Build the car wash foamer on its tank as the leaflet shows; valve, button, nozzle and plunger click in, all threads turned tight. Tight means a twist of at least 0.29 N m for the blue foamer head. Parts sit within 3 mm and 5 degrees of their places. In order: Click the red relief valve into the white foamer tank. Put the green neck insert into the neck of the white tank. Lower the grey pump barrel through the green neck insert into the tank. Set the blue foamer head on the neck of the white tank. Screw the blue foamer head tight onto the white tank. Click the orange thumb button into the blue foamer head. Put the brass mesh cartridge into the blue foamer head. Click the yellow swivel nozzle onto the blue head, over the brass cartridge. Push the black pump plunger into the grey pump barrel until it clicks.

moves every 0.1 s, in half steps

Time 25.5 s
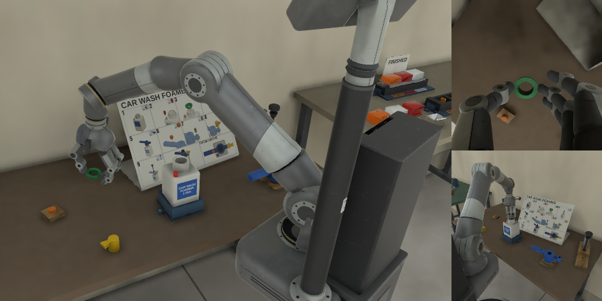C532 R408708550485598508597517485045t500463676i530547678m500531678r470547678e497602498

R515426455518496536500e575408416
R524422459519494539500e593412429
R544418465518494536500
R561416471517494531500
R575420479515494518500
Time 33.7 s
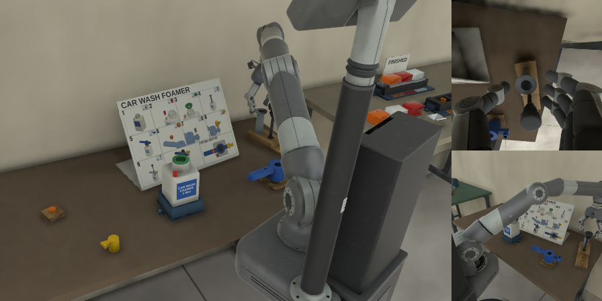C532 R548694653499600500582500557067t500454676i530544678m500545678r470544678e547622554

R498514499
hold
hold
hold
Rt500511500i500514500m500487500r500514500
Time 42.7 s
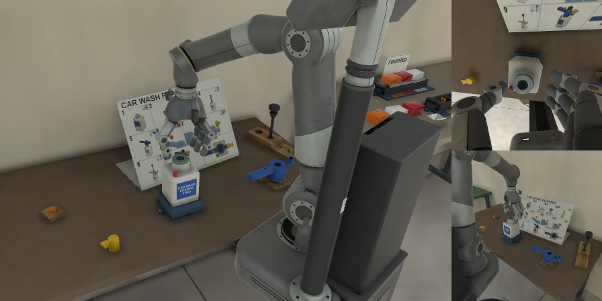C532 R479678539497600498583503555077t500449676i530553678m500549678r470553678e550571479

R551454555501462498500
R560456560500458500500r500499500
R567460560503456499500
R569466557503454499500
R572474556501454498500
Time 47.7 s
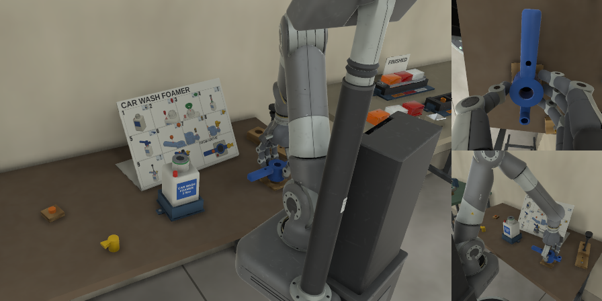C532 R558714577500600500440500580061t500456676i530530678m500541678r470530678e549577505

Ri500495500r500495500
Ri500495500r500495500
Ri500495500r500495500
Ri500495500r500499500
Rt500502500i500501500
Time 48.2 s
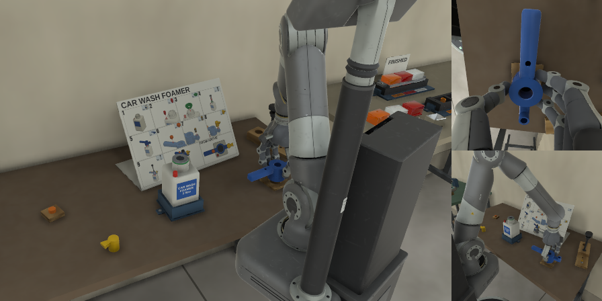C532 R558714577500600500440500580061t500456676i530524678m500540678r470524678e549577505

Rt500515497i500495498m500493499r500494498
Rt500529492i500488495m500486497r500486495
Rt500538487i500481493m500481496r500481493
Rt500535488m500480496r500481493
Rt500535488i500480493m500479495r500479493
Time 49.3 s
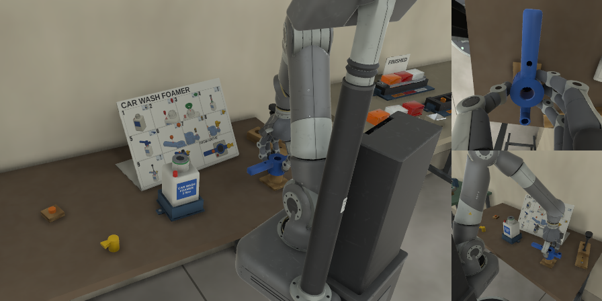C532 R557706577500600500440500580055t500460675i530523677m500539678r470524678e550576501

R453444477500498500500
R425444463500496500500
R409446454498492499500
R406448454498490499500
R406448454500490500500
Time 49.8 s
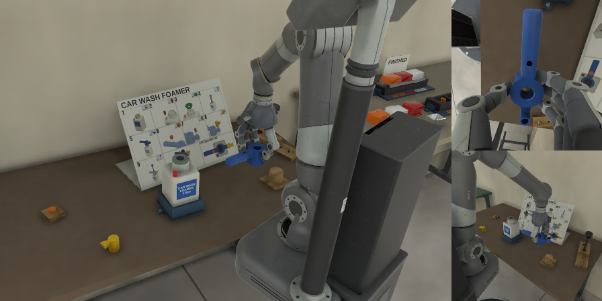C532 R535691566501600501435500576055t500460675i530523677m500539678r470524678e556571485

R406448451499490502500
R406450451497490501500
R405454453497488501500
R403456452499488502500
R403456452499490502500
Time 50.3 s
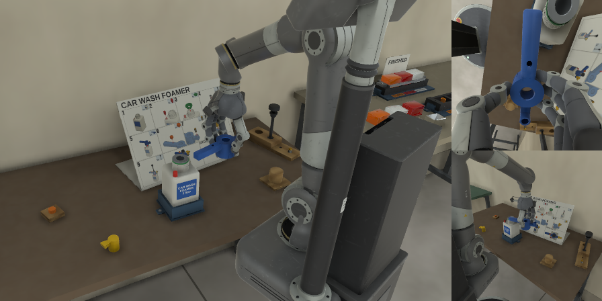C532 R508678552500600501428500569055t500460675i530523677m500539678r470524678e559570477

R401458451499490502500
R401462451500490500500
R402468449498492499500
R407476453497492501500
R426496464
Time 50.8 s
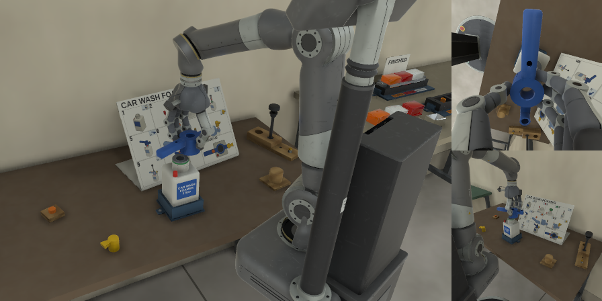C532 R482669539501600500422501563055t500460675i530523677m500539678r470524678e554570477

R451512476
R476512490
hold
hold
hold
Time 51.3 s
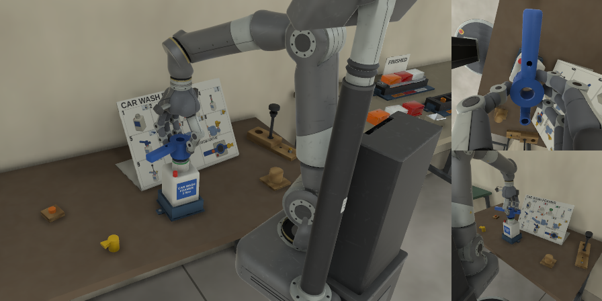C532 R477671537500600500422500563055t500460675i530523677m500539678r470524678e550571479

hold
hold
R501504498500498500500
R501510498500496500500
R501516498500496500500
R501516498
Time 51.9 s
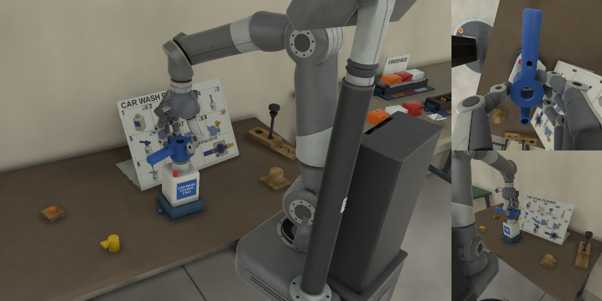C532 R478673537500600500421500561055t500460675i530523677m500539678r470524678e550571479

R500516500
R500516500
R500518500
R500516500
R502512501
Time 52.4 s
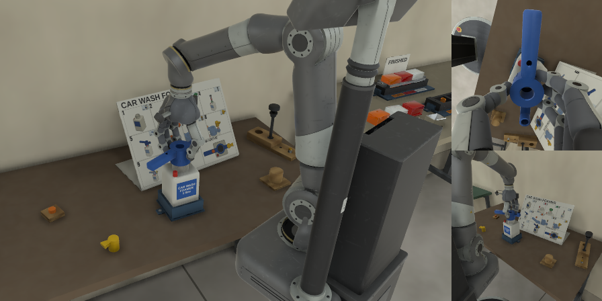C532 R477677537500600500421500561055t500460675i530523678m500539677r470523677e549571479

R502512501
R500502500
hold
hold
R500500500500538500500
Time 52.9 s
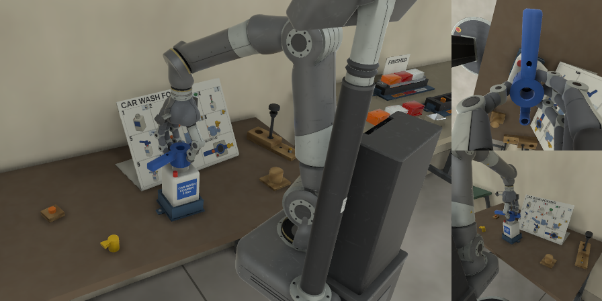C532 R478678537500600500421500561055t500460675i530523677m500539677r470523678e549571480

R502500501500578500500
R502500501501590498500
R500500500499590497500
R501500498498590499500
R503500499498584499500
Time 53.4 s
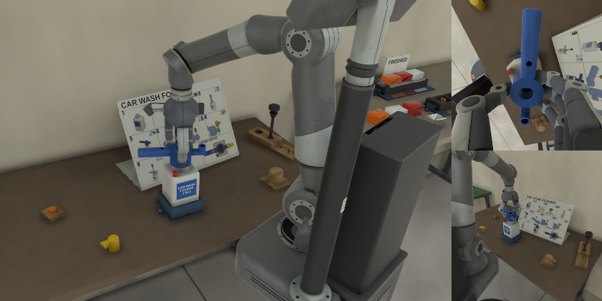C532 R478679537500600500490500599055t500460675i530523677m500539677r470523678e549571479

R503500499498552499500
R500500500500518500500
hold
R500500500498500499500
hold
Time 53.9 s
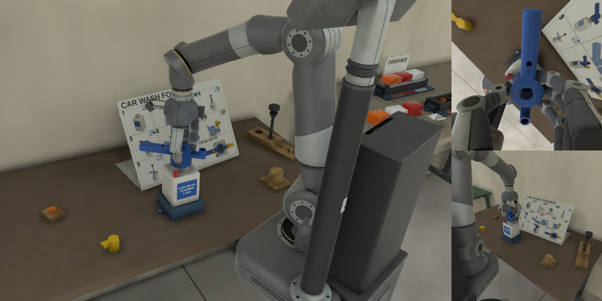C532 R478679537500600500513500599055t500460675i530523677m500539677r470523678e549571479

Rt500527493i500486496m500484497r500484495
R501500498t500509499i500495499m500494500r500495499
Rt500499500i500501500m500501500r500501500
Rt500498500i500502500m500502500r500502500
Rt500497500i500503500m500503500r500503500
R500500500t500497500i500504500m500504500r500504500
Rt500491500i500519500m500510500r500519500
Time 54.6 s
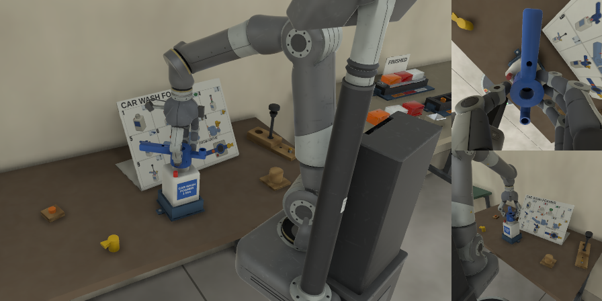C532 R478679537500600500513500599062t500456676i530526678m500542678r470527678e548571479

Rt500493500i500524500m500507500r500522499
Rt500497500i500516500m500502500r500515499
Rt500502500i500505500m500497500r500505500
Rm500496500r500499500
Rt500502500
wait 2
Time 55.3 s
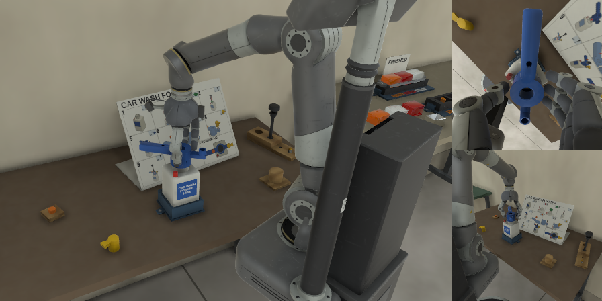C532 R478679537500600500513500599069t500453676i530545678m500545678r470545678e548571479

R500496500
R500480500
R500464500500496500500
R501458498500482500500
R500460500500460500500
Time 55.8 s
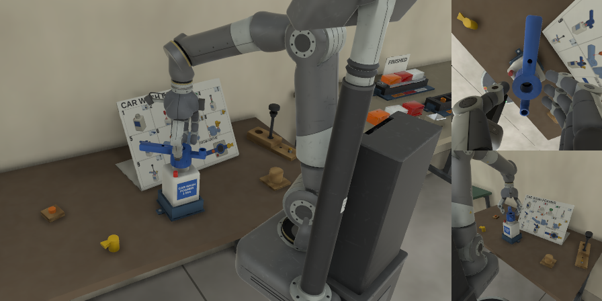C532 R478672537500600500507500600069t500453676i530545678m500545678r470545678e551571478

R500472500500434500500
R500486500500416500500
R500496500500408500500
R500498500500406500500
R500498500500406500500
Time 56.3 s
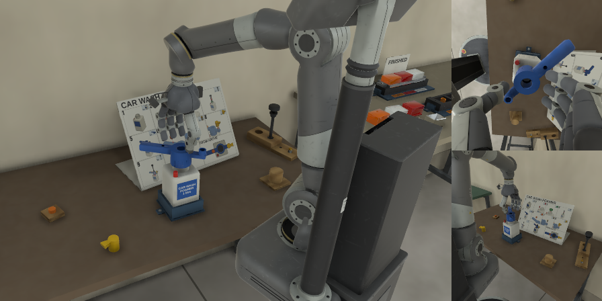C532 R478668537500600500435500576069t500453676i530545678m500545678r470545678e552571478

R500500500500406500500
R500500500501406498500
R500500500501406498500
R500500500500406500500
R500500500500408500500
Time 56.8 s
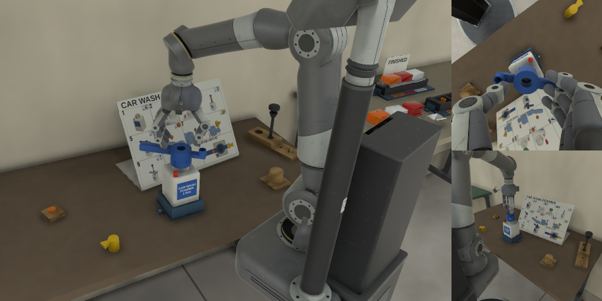C532 R478668537500600500400500496069t500453676i530545678m500545678r470545678e552571478

R500500500500408500500
R500500500500406500500
R502500501500406500500
R502502501500404500500
R500506500500404500500
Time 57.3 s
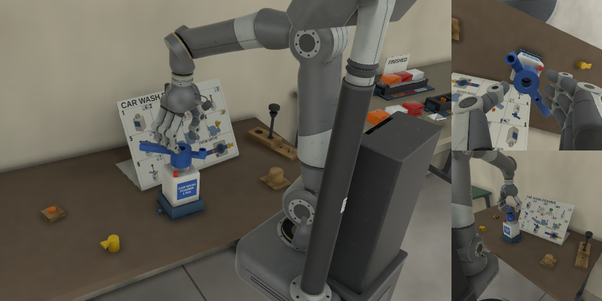C532 R478668537499600500441500419069t500453676i530545678m500545678r470545678e552570478

R498518499501418498500
R500532500501440498500
R500536500500466500500
R500534500
R501526498
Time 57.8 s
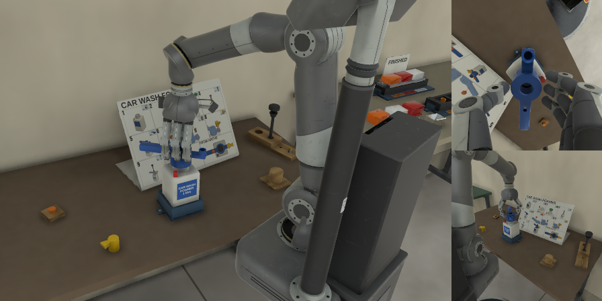C532 R478676537500600500486500401069t500453676i530545678m500545678r470545678e550571479

R500516500500500500500
R500508500
hold
hold
Rt500502500i500498500m500498500r500498500
Rt500505500i500495500m500495500r500495500
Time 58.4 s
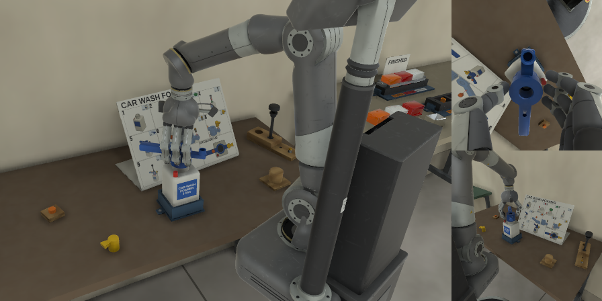C532 R478678537500600500486500401068t500453676i530544678m500545678r470544678e549571480

hold
Rt500505500i500495500m500495500r500495500
Rt500501500i500495500m500495500r500495500
Rt500499500i500495500m500495500r500495500
Ri500495500m500501500r500495500
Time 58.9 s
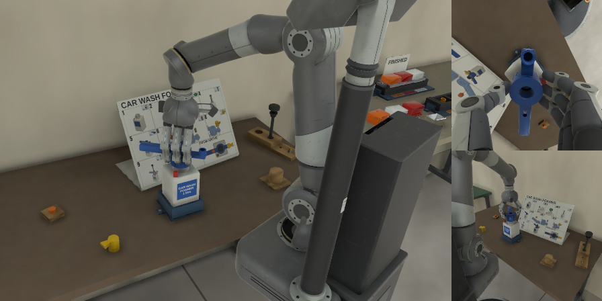C532 R478678537500600500486500401059t500456676i530537678m500539678r470537678e549571480

Ri500495500m500501500r500495500
Ri500495500r500495500
Ri500495500r500495500
Ri500495500r500495500
Ri500495500r500495500
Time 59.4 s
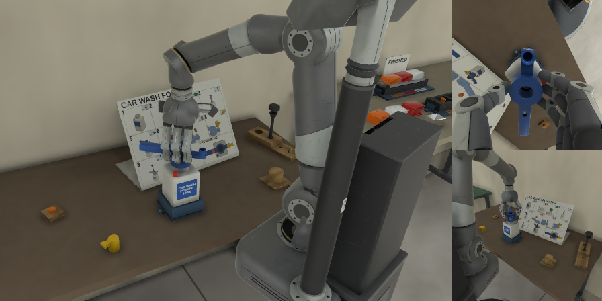C532 R478678537500600500486500401061t500455676i530530678m500540678r470530678e549571480

Ri500495500r500495500
Ri500495500r500495500
Ri500495500r500495500
Ri500495500r500495500
Ri500499500r500495500
Rt500503500i500499500m500499500r500499500
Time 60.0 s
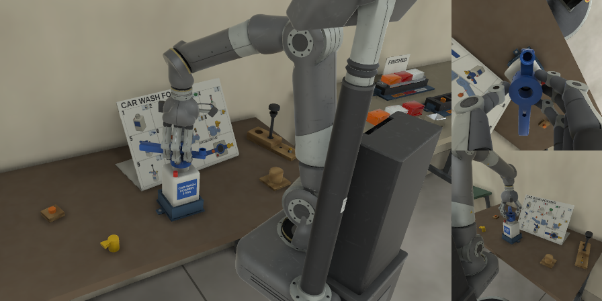C532 R478678537500600500486500401061t500455676i530524678m500540678r470523678e549571480

R502502501t500513498i500495498m500494499r500496498
Rt500523495i500489496m500489498r500491496
Rt500526493i500487495m500487497r500488495
Rr500488496
Rt500525494i500486496m500486498r500487496
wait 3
R500500500500502500500
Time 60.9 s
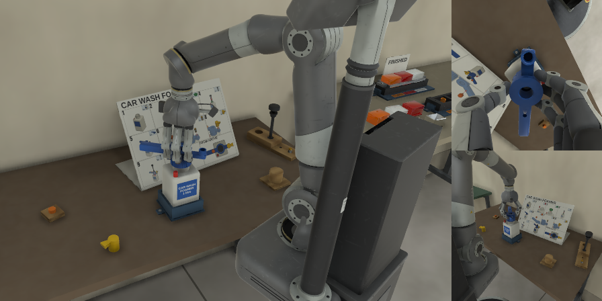C532 R478678537500600500486500401056t500458675i530522678m500538678r470522677e549571480

R500500500500530500500
R499500502500568500500
R499500502500590500500
R499500502502596501500
R501500503502598501500
